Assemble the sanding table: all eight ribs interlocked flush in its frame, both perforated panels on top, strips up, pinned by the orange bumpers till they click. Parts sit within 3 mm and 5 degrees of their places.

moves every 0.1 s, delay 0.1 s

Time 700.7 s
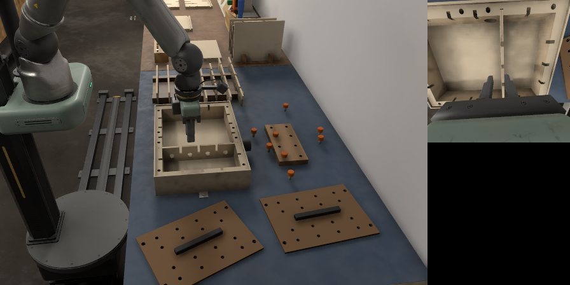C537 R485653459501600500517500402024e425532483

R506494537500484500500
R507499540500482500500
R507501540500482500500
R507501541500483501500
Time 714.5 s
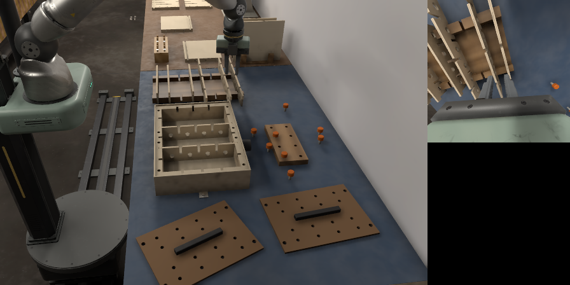C537 R519652552500600500600500494024e448549515

R512508523500488500500
R507509514500492500500
R504507507
R502503502501499499500
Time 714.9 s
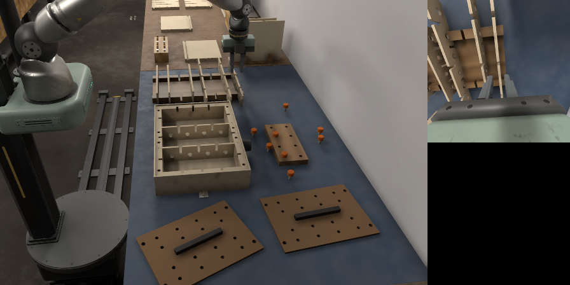C537 R523655561500600499599501510024e453556520

hold
R499500500500500500500
hold
hold
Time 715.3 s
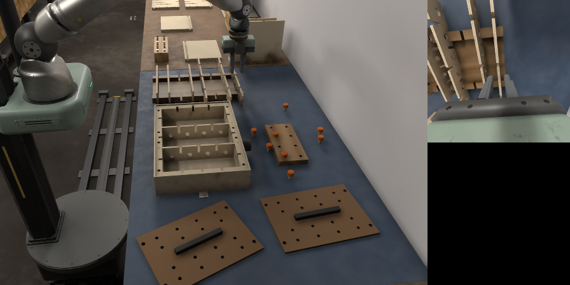C537 R523655561500600500599500511024e453557520

hold
R500506500
R500513500
R500520500
R500523500
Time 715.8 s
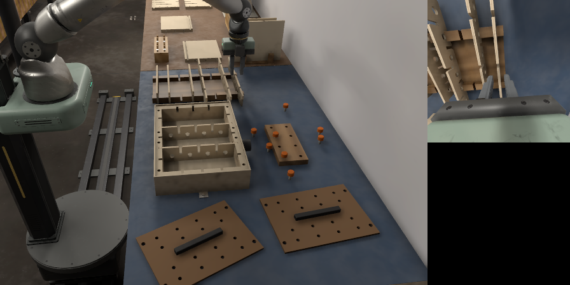C537 R523658561500600500599500511024e454558521

R500525500
R500522500
R500515500
R500508500
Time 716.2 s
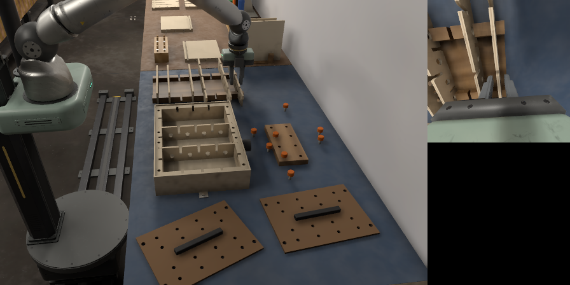C537 R523668561500600500599500511024e457563522

R500504500
hold
hold
R500500500500500500476
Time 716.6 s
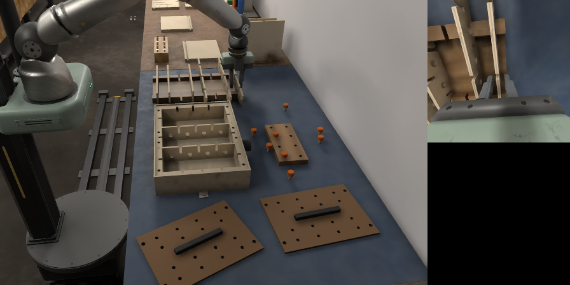C537 R523671561500600500599500511024e457565522

hold
hold
hold
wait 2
R500493500
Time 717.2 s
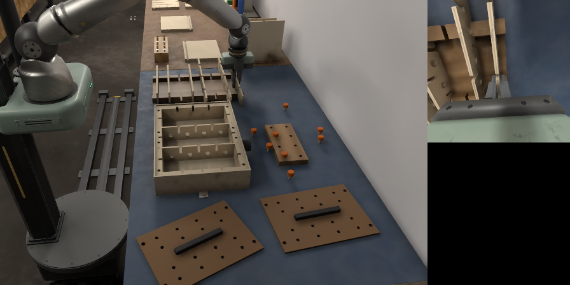C537 R523671561500600500599500511005e457565522

R500484500
R500472499
R500463498
R498461491
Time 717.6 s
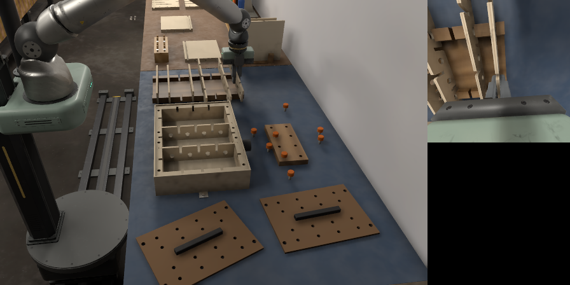C537 R524664561500600500599500511005e455561521

R496466483
R494477470
R492488459
R490496452
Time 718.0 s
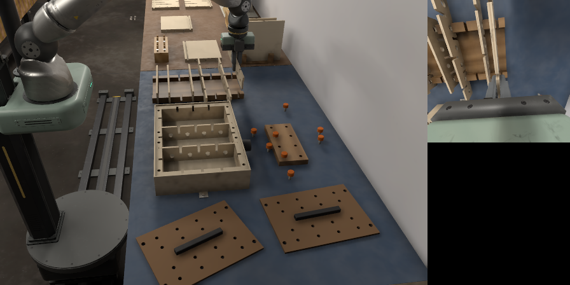C537 R522650553500600500599500511005e450551516

R490499450
R490501450
R490501450
R489501450
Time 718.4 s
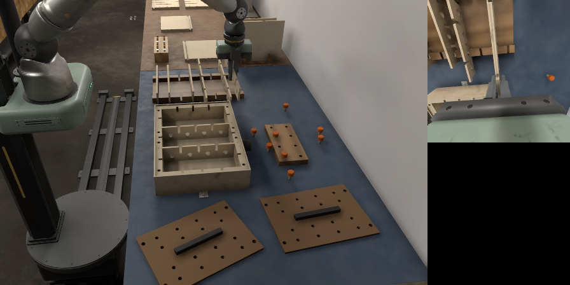C537 R517649531500600500599500511005e444544504

R490500451
R490500450
R490500450
R489501450
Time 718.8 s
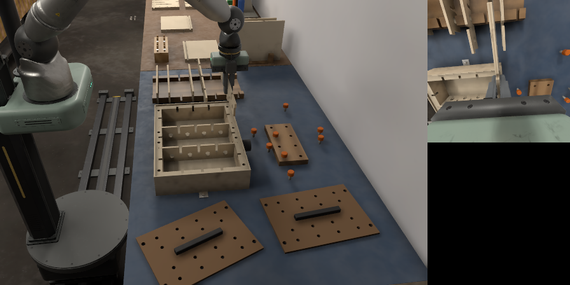C537 R513649509500600500599500511005e439540493

R489501450
R490500450
R490501451
R490502452
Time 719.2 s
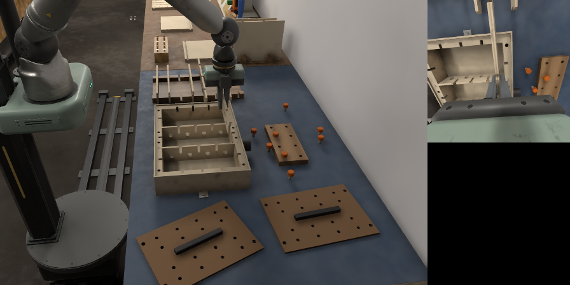C537 R508649487500600500599500511005e434539483

R491504454
R493507463
R494511473
R497510485500500500500
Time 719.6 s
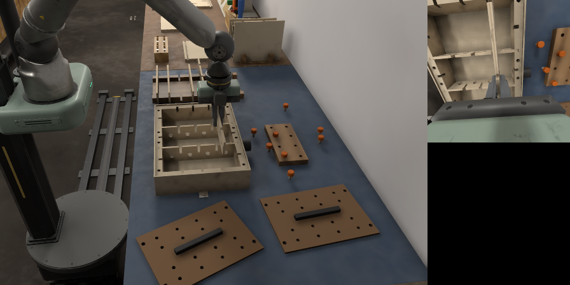C537 R504651467500600500599500511005e430540474

R499508494
R500504499
hold
hold
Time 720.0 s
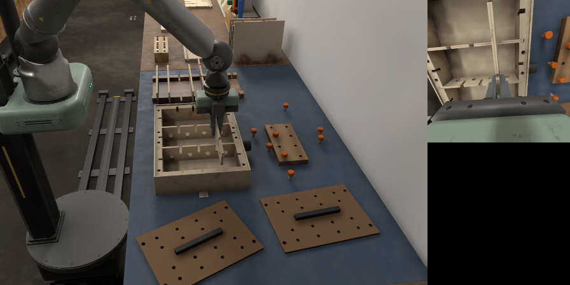C537 R503655463500600500599500511005e431542471

R500506500
R500513500
R500517500
R500517500
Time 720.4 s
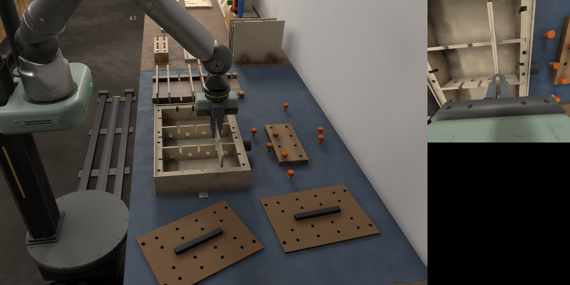C537 R503658463500600500599500511005e432543471

R500514500
R500511500
R501510499
R502506499
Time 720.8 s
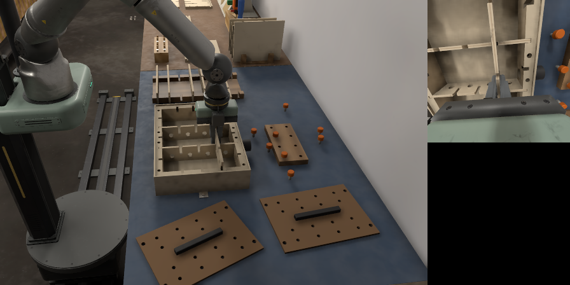C537 R503664463500600500599500511005e435546470

R501504499
R501503499
R500503499
R499502499
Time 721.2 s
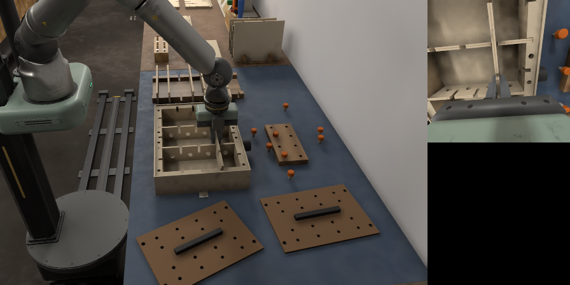C537 R503666463500600501599500511005e435547469

R498502499499500500500
R497502499
hold
R499502499
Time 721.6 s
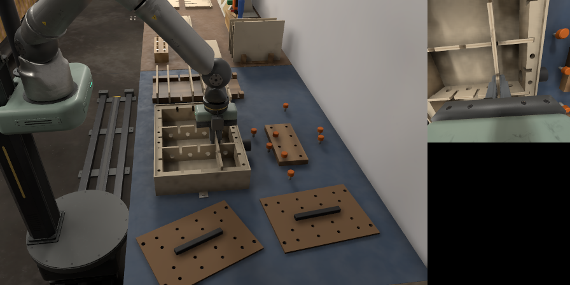C537 R502666463500600501599499511005e435547469

R500503499
R500504499
hold
R500501499
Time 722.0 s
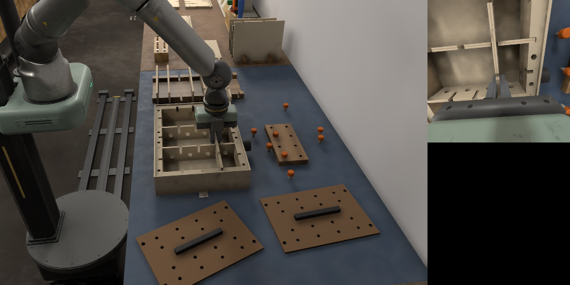C537 R502667463500600500599500511005e436548469

hold
hold
R501502499
R501505499
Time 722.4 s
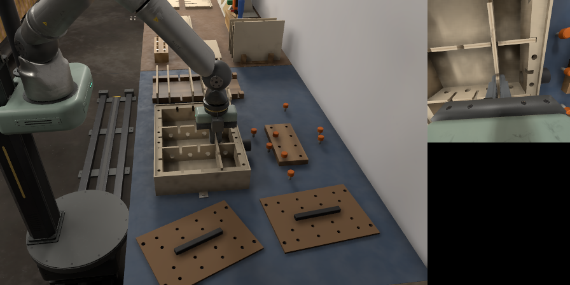C537 R502668463500600500599500511005e436548469

R501505499
R500503499500500500519
R500502499
hold
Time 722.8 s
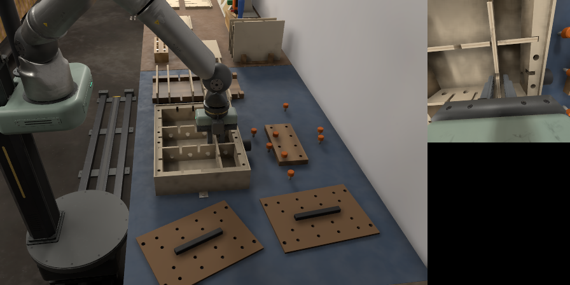C537 R503670463500600501599500511024e437549469

hold
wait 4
R500500501
hold
hold
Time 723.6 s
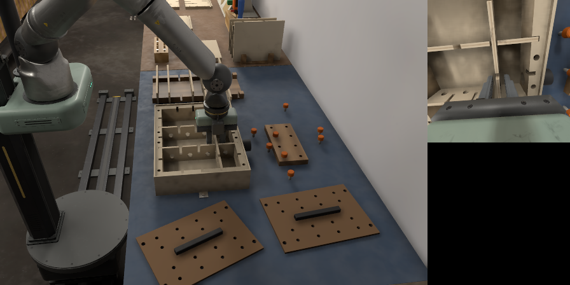C537 R503670463500600500599500511024e437549469

hold
R500493500
R500484500
R500472501
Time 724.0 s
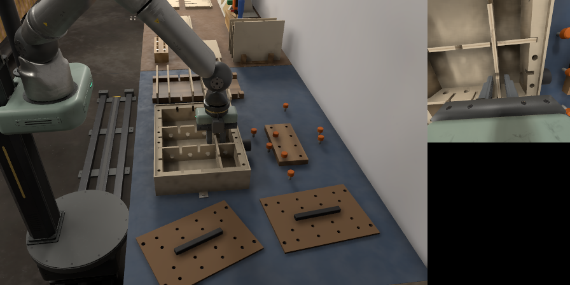C537 R503668463500600500599500511024e436549469

R500464505
R502466516
R503474527
R504485539
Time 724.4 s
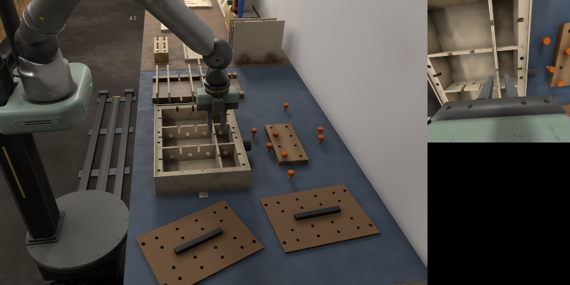C537 R503653468500600500599500511024e431541473

R505494547
R506499551
R505501552
R505501552
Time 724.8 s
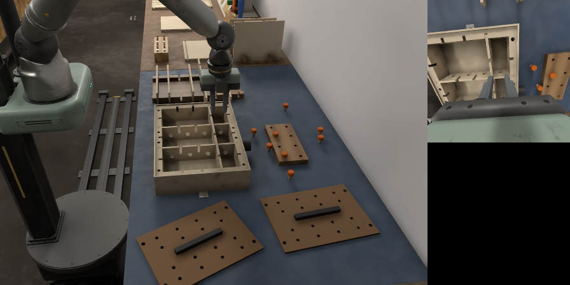C537 R505651489500600500599500511024e433538482

R506501552e509502520
R506500552
R505501551
R505501552
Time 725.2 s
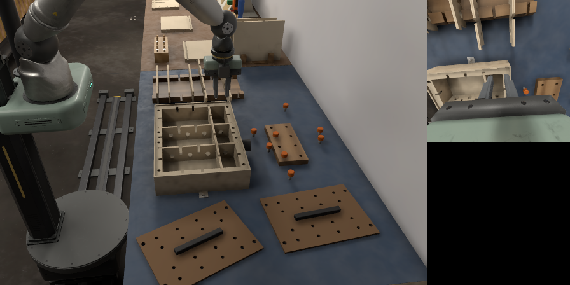C537 R508651512500600500599500511024e437539492

R505501552
R505500552
R505501552
R506501551
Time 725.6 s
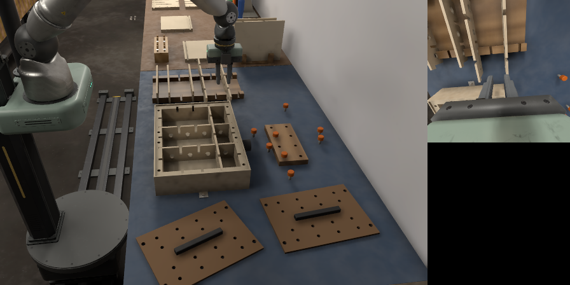C537 R510651535500600500599500511024e441541504

R505502550
R504505543
R504507535
R503508521
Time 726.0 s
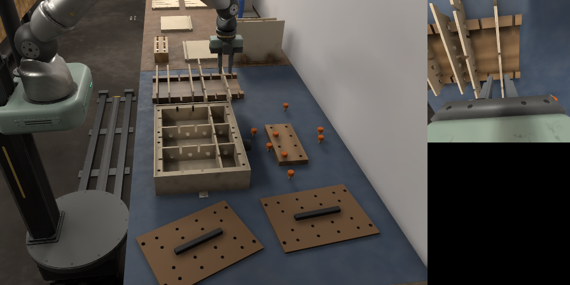C537 R513653556500600500599500511024e446546515

R501507510
hold
R500501501
hold
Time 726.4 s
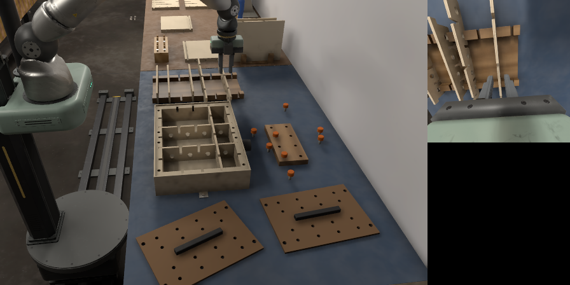C537 R513655560500600500599500511024e448549519

hold
R500506500
R500513500
R500520500
R500524499
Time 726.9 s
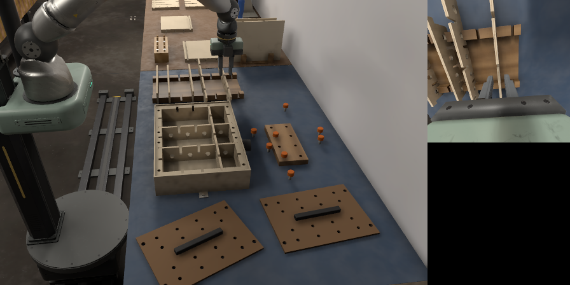C537 R513658560500600501599500511024e449551519

R500525499
R500522500
R500515500
R500508500
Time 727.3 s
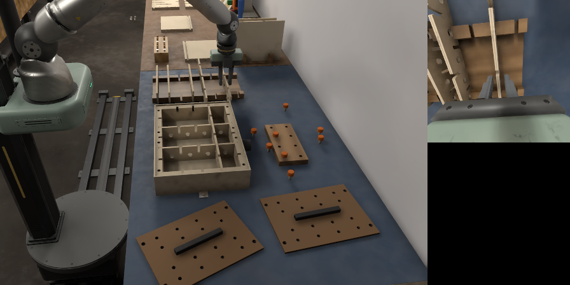C537 R513669560500600500599500511024e452556520

R499504500
hold
R500500500
R500499500499500500476
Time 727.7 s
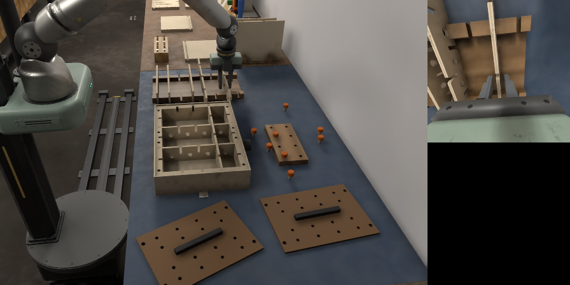C537 R513671560500600501599500511024e453557521

hold
hold
hold
hold
hold
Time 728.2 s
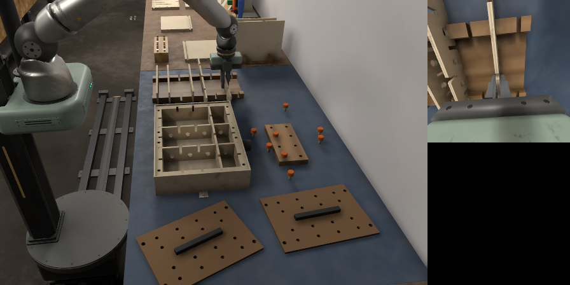C537 R513671560500600500599500511005e453557521

R500493500
R500485500
R500472500
R500463498
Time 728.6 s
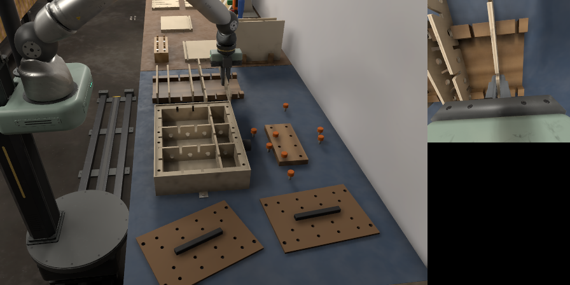C537 R513666560500600500599500511005e452555521

R498461491
R496466482
R493477469
R490488459
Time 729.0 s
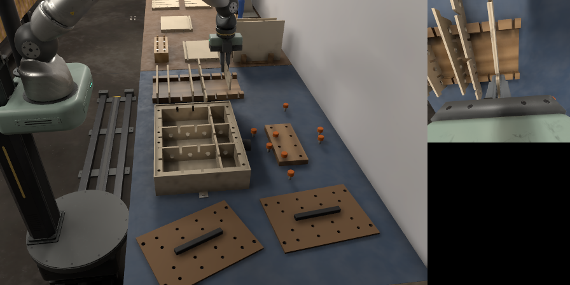C537 R512650554500600500599500511005e445546517

R489496453
R489500451
R489501450
R489500450
